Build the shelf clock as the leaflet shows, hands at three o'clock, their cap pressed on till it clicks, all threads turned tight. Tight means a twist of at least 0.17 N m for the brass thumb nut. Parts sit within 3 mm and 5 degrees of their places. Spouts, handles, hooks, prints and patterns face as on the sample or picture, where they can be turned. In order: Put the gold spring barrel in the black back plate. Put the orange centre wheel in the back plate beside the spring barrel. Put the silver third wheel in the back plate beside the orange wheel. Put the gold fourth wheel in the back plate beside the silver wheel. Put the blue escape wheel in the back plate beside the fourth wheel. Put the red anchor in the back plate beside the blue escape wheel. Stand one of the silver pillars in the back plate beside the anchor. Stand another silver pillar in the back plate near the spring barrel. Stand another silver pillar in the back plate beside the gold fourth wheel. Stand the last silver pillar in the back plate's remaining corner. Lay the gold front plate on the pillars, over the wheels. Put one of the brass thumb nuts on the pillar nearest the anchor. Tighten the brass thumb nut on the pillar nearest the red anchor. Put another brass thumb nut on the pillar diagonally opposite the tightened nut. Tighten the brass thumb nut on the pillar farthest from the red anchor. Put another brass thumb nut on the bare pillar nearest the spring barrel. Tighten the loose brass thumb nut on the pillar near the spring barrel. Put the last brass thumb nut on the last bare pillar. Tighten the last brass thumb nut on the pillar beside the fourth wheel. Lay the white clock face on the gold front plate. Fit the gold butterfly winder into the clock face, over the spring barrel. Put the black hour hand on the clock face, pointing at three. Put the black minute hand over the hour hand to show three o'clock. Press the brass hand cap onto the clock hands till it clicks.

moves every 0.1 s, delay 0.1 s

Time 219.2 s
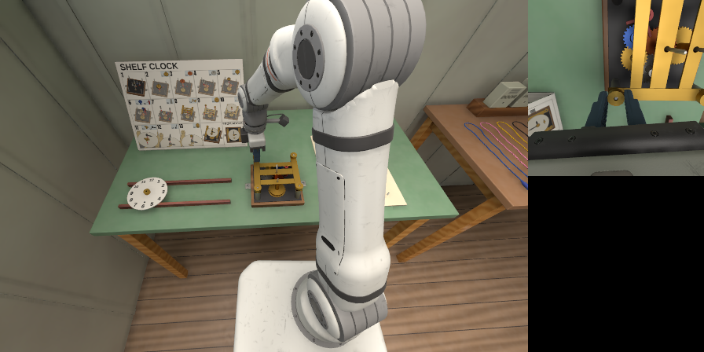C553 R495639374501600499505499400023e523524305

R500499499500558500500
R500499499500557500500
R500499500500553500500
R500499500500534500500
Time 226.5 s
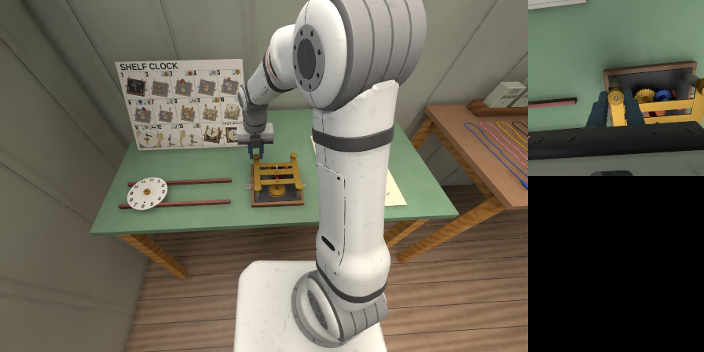C553 R495639374501600500600499494022e523524305

R500499499500557501500
R500499499500557500500
R500499499500557500500
R500499499500557501500
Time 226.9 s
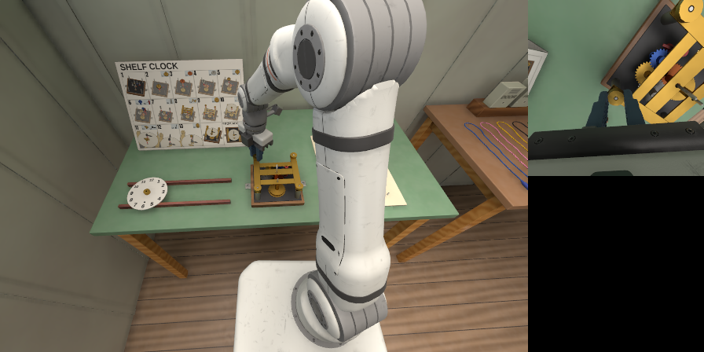C553 R495639374501600500563499422022e523524305

R500499499500557501500
R500499499500557500500
R500499499500557500500
R500499499500557500500
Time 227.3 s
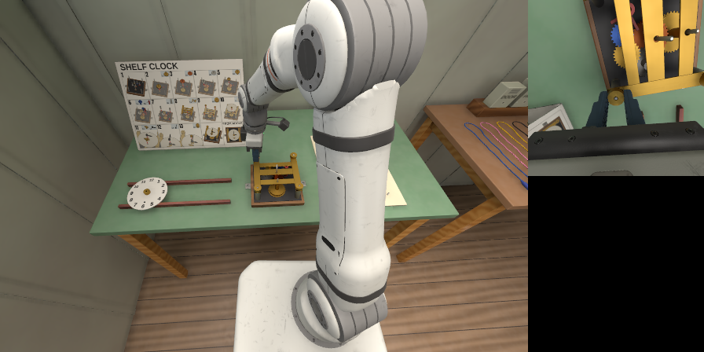C553 R495639374500600500484500401022e523524305

R500499499500557500500
R500499500500545500500
R500499500500523500500
hold
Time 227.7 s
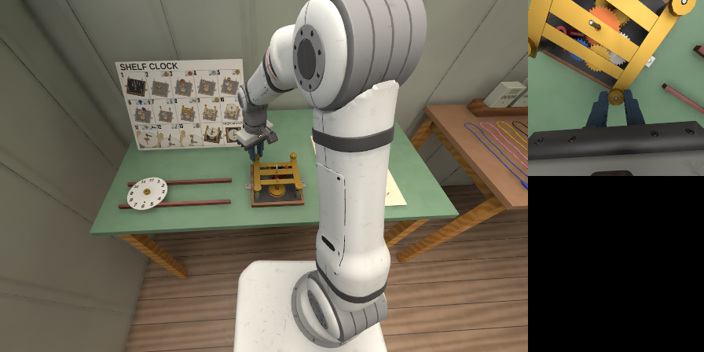C553 R495639374501600500420500440022e523524305

hold
R500499500500499500510
R500499500500500500508
hold
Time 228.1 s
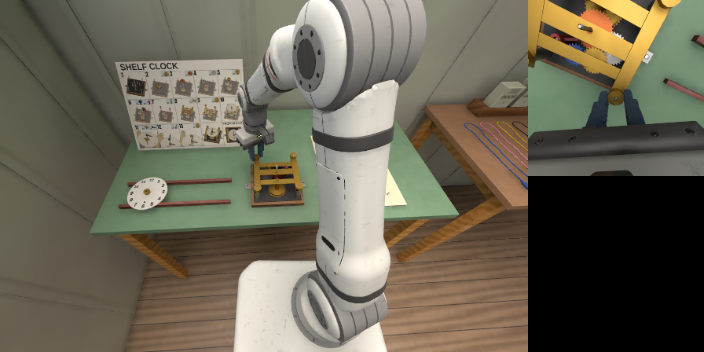C553 R495639374501600500417500445022e523524305

hold
R500499500500496500500
R500499499500476500500
R500500499500456500500
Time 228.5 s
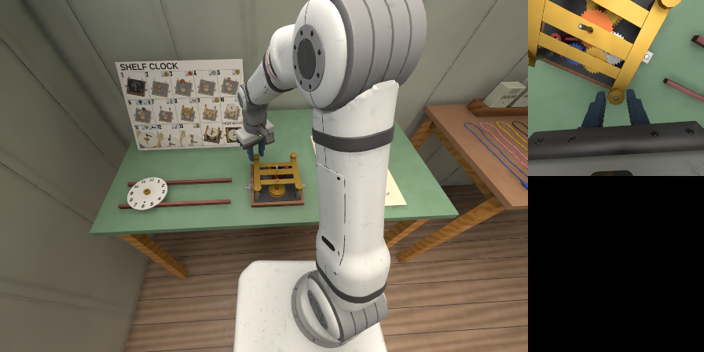C553 R495639374501600500418500443030e523524305

R500500500500446500500
R500500500500444500500
R500500500500444500500
R500500500500444500500
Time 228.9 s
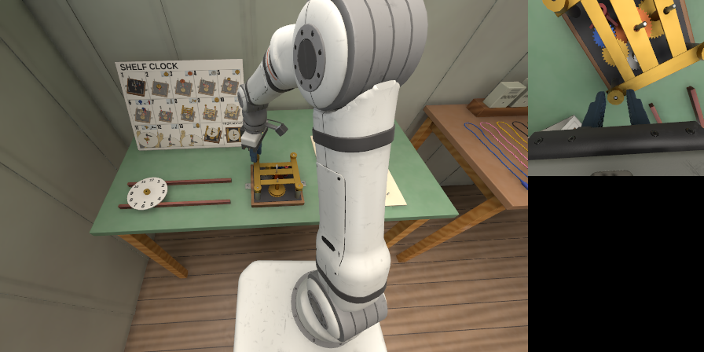C553 R495639374501600500475500403030e523523305

R500500500500443500500
R501500500500443500500
R501499500500444500500
R500499500500444500500
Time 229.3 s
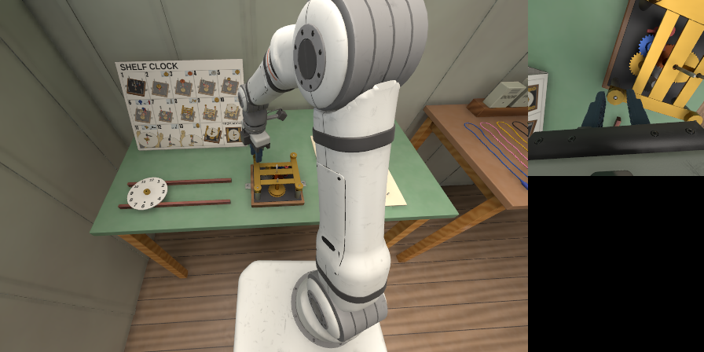C553 R495639374500600500555500416030e523523305

R500500500500443499500
R500500500500443499500
R500500500500444500500
R500500500500448500500
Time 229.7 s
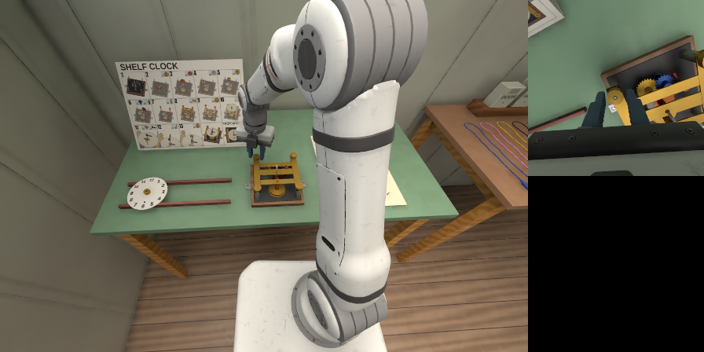C553 R495639374501600500599499484030e523524305

R500500500500467500500
R500500500500487500500
hold
R500500499500500500492
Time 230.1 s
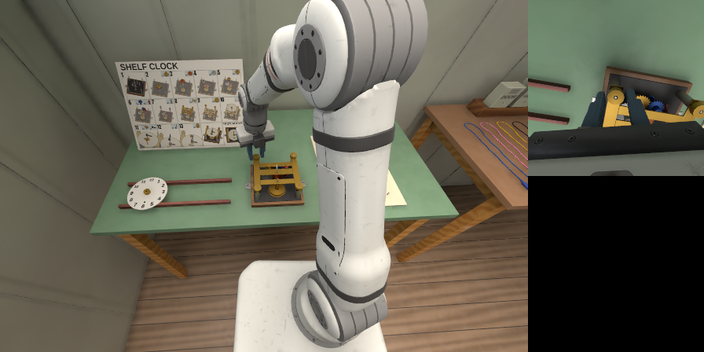C553 R495639374500600500594500534030e523524305

hold
hold
R500499500500500500492
hold
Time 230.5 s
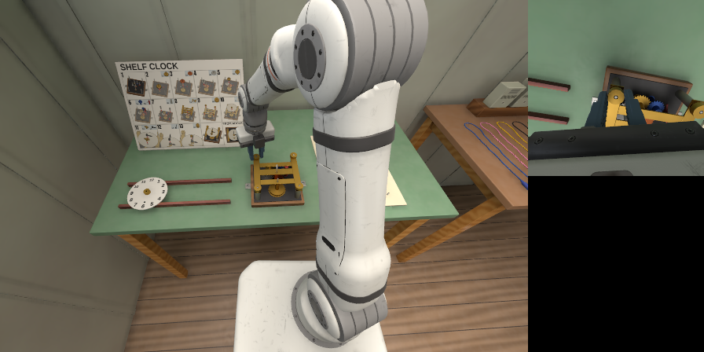C553 R495639374500600500594500534024e523523305

hold
R500499500500504500500
R500499500500521500500
R500499500500539500500
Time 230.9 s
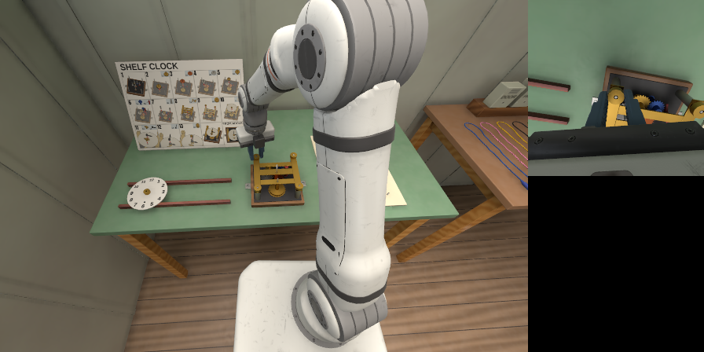C553 R495639374500600500595500532023e523523305

R500499500500548500500
R500499500500549500500
R501499500500549500500
R501499500500550500500
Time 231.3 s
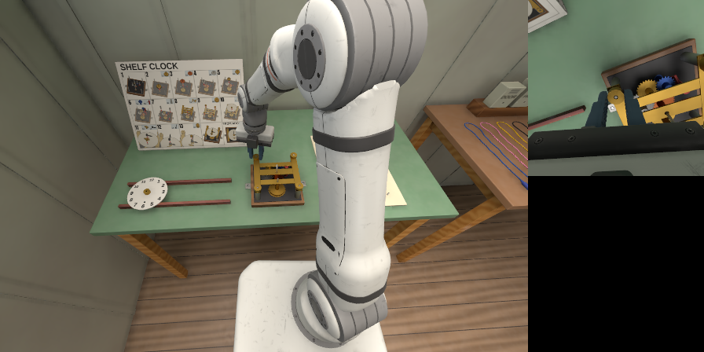C553 R495639374501600500595499469023e523524305

R501499500500550500500
R501499500500550500500
R501499500500550500500
R501499500500550500500
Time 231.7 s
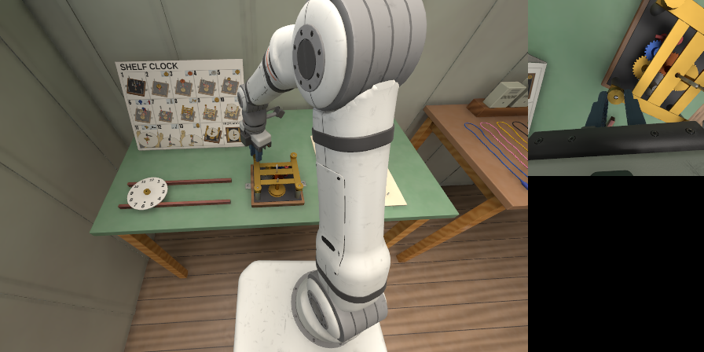C553 R495639374501600500550499414023e523524305

R501499500500550500500
R501499499500547500500
R501499499500530500500
R501499499500512500500
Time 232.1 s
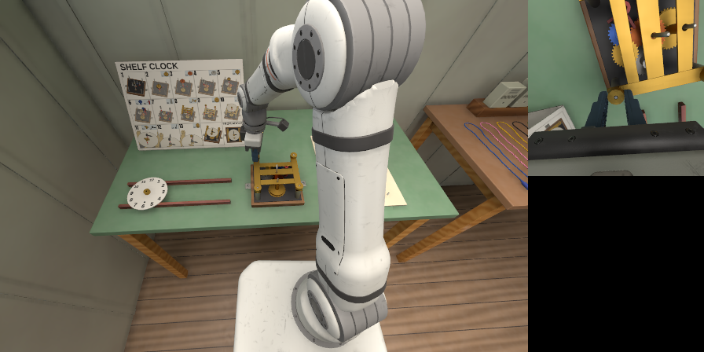C553 R495639374501600500482500402024e523524305

hold
hold
R501499499500501500510
R501499499500500500508
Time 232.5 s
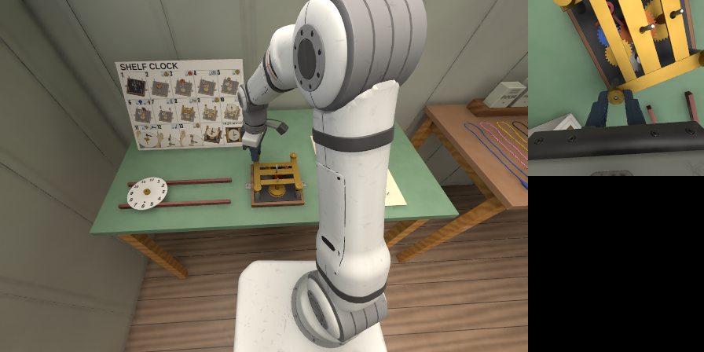C553 R495639374501600500472500404023e523524305

R500499500500500500500
hold
R500500500
hold
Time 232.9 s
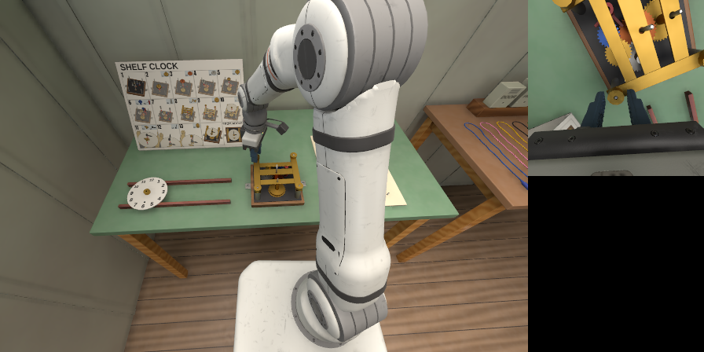C553 R495639374501600500472500404031e523524305

hold
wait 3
R499491500
R496483499500499500500
R485485495500495500500
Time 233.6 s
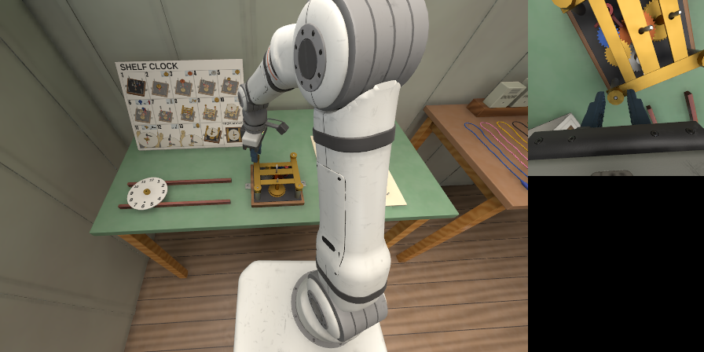C553 R495637374501600500472500404031e523523304

R473494492500490500503
R461502489500486500500
R453505487500483500500
R449506485500481500500
